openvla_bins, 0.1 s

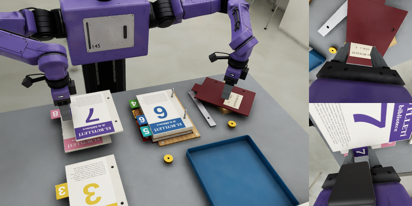R -298 28 891, -5 73 68, 33 65 -68, 43. L 286 -49 1035, -6 73 68, 43 -60 68, 64. Base. Camera 726, 6 -73 -68

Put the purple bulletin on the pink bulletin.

123 134 133 128 128 128 90 128 128 128 128 128 128 174 128 128 128
